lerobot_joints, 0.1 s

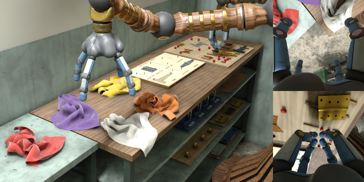R joints 82 80 -98 133 77 -90 -91, 476 -369 80, 0 1 -100, -80 60 1, 16, tips 0 -17 179, 17 0 179, 0 18 179, -18 0 179. L joints 19 78 61 80 -71 -115 -1, 519 799 259, 0 0 -100, 0 -100 0, 195, tips 0 110 179, 110 0 179, 0 -110 179, -110 0 179. Torso joints 276. Base. Camera -95 1694 746, 43 -79 -43, -87 -49 2
{"right_j1.pos": 81.7, "right_j2.pos": 79.9, "right_j3.pos": -98.5, "right_j4.pos": 132.7, "right_j5.pos": 77.0, "right_j6.pos": -90.3, "right_j7.pos": -91.3, "right_grip.pos": 8, "right_thumb_x.pos": 0.0, "right_thumb_y.pos": -17.3, "right_thumb_z.pos": 178.5, "right_index_x.pos": 17.4, "right_index_y.pos": -0.3, "right_index_z.pos": 179.1, "right_middle_x.pos": 0.2, "right_middle_y.pos": 17.9, "right_middle_z.pos": 178.9, "right_ring_x.pos": -17.7, "right_ring_y.pos": -0.2, "right_ring_z.pos": 178.6, "left_j1.pos": 19.1, "left_j2.pos": 77.8, "left_j3.pos": 61.0, "left_j4.pos": 79.8, "left_j5.pos": -71.1, "left_j6.pos": -115.5, "left_j7.pos": -1.4, "left_grip.pos": 100, "left_thumb_x.pos": 0.0, "left_thumb_y.pos": 109.7, "left_thumb_z.pos": 178.8, "left_index_x.pos": 109.8, "left_index_y.pos": 0.0, "left_index_z.pos": 178.8, "left_middle_x.pos": 0.0, "left_middle_y.pos": -109.8, "left_middle_z.pos": 178.8, "left_ring_x.pos": -109.8, "left_ring_y.pos": 0.0, "left_ring_z.pos": 178.8, "t1.pos": 275.9, "forward.pos": 0.0, "left.pos": 0.0, "turn_left.pos": 0.0}

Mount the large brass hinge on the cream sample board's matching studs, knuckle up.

{"right_j1.pos": 89.0, "right_j2.pos": 81.7, "right_j3.pos": -99.6, "right_j4.pos": 132.9, "right_j5.pos": 77.4, "right_j6.pos": -88.3, "right_j7.pos": -100.3, "right_grip.pos": 8, "right_thumb_x.pos": 0.0, "right_thumb_y.pos": -17.3, "right_thumb_z.pos": 178.6, "right_index_x.pos": 16.7, "right_index_y.pos": -0.3, "right_index_z.pos": 179.1, "right_middle_x.pos": 0.3, "right_middle_y.pos": 18.1, "right_middle_z.pos": 178.9, "right_ring_x.pos": -17.6, "right_ring_y.pos": -0.2, "right_ring_z.pos": 178.7, "left_j1.pos": 19.1, "left_j2.pos": 77.8, "left_j3.pos": 61.0, "left_j4.pos": 79.8, "left_j5.pos": -71.0, "left_j6.pos": -115.4, "left_j7.pos": -1.4, "left_grip.pos": 100, "left_thumb_x.pos": 0.0, "left_thumb_y.pos": 109.7, "left_thumb_z.pos": 178.8, "left_index_x.pos": 109.8, "left_index_y.pos": 0.0, "left_index_z.pos": 178.8, "left_middle_x.pos": 0.0, "left_middle_y.pos": -109.8, "left_middle_z.pos": 178.8, "left_ring_x.pos": -109.8, "left_ring_y.pos": 0.0, "left_ring_z.pos": 178.8, "t1.pos": 275.9, "forward.pos": 0.0, "left.pos": 0.0, "turn_left.pos": 0.0}
